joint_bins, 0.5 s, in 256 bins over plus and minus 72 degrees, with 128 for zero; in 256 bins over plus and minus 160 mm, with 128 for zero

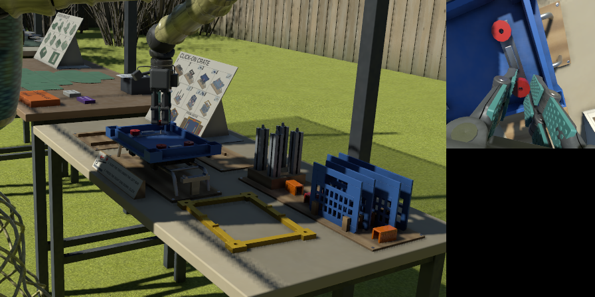R joints 98 20 65 111 -91 -68 -57, 607 72 149, 1 -1 -100, 54 84 -1, 23. Torso joints 705. Base. Camera -112 -1554 562, 48 83 -27, 87 -49 5

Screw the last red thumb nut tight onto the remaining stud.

128 128 127 128 128 128 127 31 126 128 128 128
